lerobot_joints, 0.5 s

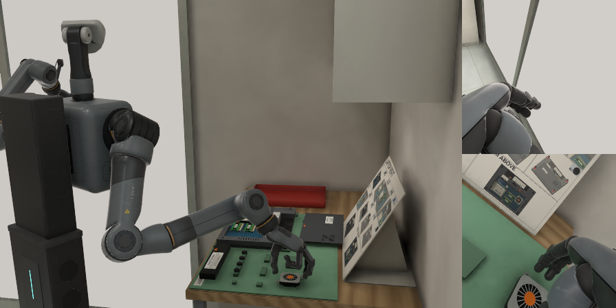R joints -32 15 25 124 2 -73 44, 284 -563 44, 0 1 -100, 47 -88 -1, 66, tips 17 6 124, 27 88 125, 6 88 125, -13 41 67. L joints -41 54 86 133 -104 102 -66, 310 477 411, 75 -20 -63, 12 -90 43, 96, tips 17 13 122, 29 -106 123, 6 -107 125, -18 -107 121. Torso joints 683. Base. Camera -747 -1243 666, 74 63 -23, 65 -76 -3
{"right_j1.pos": -31.9, "right_j2.pos": 14.5, "right_j3.pos": 25.1, "right_j4.pos": 124.1, "right_j5.pos": 2.4, "right_j6.pos": -72.6, "right_j7.pos": 43.6, "right_grip.pos": 69, "right_thumb_x.pos": 16.9, "right_thumb_y.pos": 5.8, "right_thumb_z.pos": 124.0, "right_index_x.pos": 27.3, "right_index_y.pos": 88.1, "right_index_z.pos": 124.8, "right_middle_x.pos": 5.6, "right_middle_y.pos": 88.1, "right_middle_z.pos": 124.6, "right_ring_x.pos": -13.1, "right_ring_y.pos": 40.5, "right_ring_z.pos": 67.0, "left_j1.pos": -41.2, "left_j2.pos": 54.4, "left_j3.pos": 85.6, "left_j4.pos": 133.2, "left_j5.pos": -104.0, "left_j6.pos": 101.6, "left_j7.pos": -66.3, "left_grip.pos": 100, "left_thumb_x.pos": 16.8, "left_thumb_y.pos": 12.6, "left_thumb_z.pos": 122.0, "left_index_x.pos": 29.1, "left_index_y.pos": -106.0, "left_index_z.pos": 123.5, "left_middle_x.pos": 5.6, "left_middle_y.pos": -106.9, "left_middle_z.pos": 124.6, "left_ring_x.pos": -18.0, "left_ring_y.pos": -107.0, "left_ring_z.pos": 121.0, "t1.pos": 683.3, "forward.pos": 0.0, "left.pos": 0.0, "turn_left.pos": 0.0}

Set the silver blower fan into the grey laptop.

{"right_j1.pos": -31.9, "right_j2.pos": 13.7, "right_j3.pos": 24.2, "right_j4.pos": 122.0, "right_j5.pos": 1.0, "right_j6.pos": -70.0, "right_j7.pos": 43.7, "right_grip.pos": 69, "right_thumb_x.pos": 17.0, "right_thumb_y.pos": 5.5, "right_thumb_z.pos": 124.0, "right_index_x.pos": 27.5, "right_index_y.pos": 88.4, "right_index_z.pos": 124.8, "right_middle_x.pos": 5.6, "right_middle_y.pos": 87.5, "right_middle_z.pos": 124.8, "right_ring_x.pos": -13.2, "right_ring_y.pos": 40.6, "right_ring_z.pos": 67.1, "left_j1.pos": -41.2, "left_j2.pos": 54.3, "left_j3.pos": 85.6, "left_j4.pos": 133.2, "left_j5.pos": -104.0, "left_j6.pos": 101.6, "left_j7.pos": -66.3, "left_grip.pos": 100, "left_thumb_x.pos": 16.8, "left_thumb_y.pos": 12.6, "left_thumb_z.pos": 122.0, "left_index_x.pos": 29.1, "left_index_y.pos": -105.9, "left_index_z.pos": 123.5, "left_middle_x.pos": 5.6, "left_middle_y.pos": -106.9, "left_middle_z.pos": 124.6, "left_ring_x.pos": -18.0, "left_ring_y.pos": -107.0, "left_ring_z.pos": 121.0, "t1.pos": 683.3, "forward.pos": 0.1, "left.pos": 0.0, "turn_left.pos": 0.0}
